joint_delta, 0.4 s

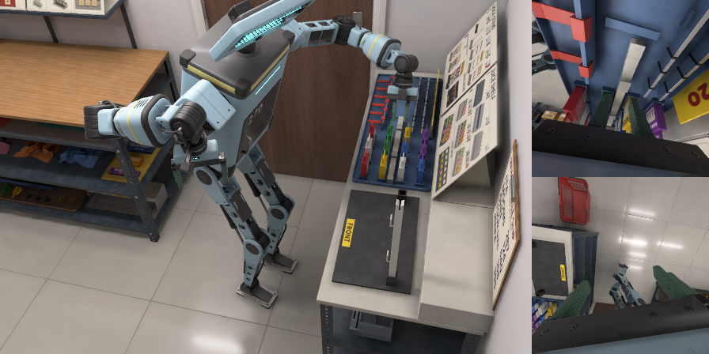R joints 60 128 -20 114 127 -103 63, 220 -508 434, 0 -1 -100, -82 -57 1, 110. L joints 65 65 -57 89 100 -69 117, 486 365 74, 11 -48 -87, 97 22 0, 31. Torso joints 475. Base. Camera 949 -1276 1448, -40 59 -70, 87 48 -10

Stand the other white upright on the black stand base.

R500500500500500500500500 L475462490471476535484500 B500500500
